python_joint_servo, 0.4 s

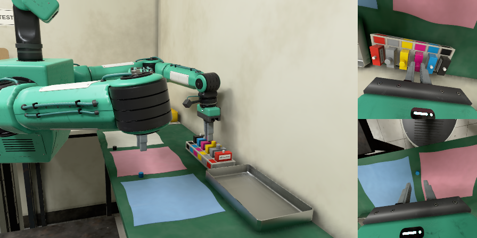R joints 100 36 -90 130 100 -89 81, 400 -99 111, 0 0 -100, -23 97 0, 34. L joints 97 23 -96 85 93 -85 75, 654 68 81, 7 -1 -100, -22 98 -2, 14. Torso joints 503. Base. Camera 409 -997 428, 12 96 -25, 99 -11 2
right.servo_j([1.752, 0.629, -1.577, 2.266, 1.744, -1.555, 1.406])
right.gripper.move(0.034)
left.servo_j([1.689, 0.396, -1.671, 1.485, 1.624, -1.488, 1.305])
left.gripper.move(0.014)
torso.move(0.503)
base.move(0.000, 0.000, 0.000)

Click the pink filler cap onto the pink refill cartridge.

left.servo_j([1.683, 0.397, -1.673, 1.486, 1.619, -1.484, 1.306])
left.gripper.move(0.000)
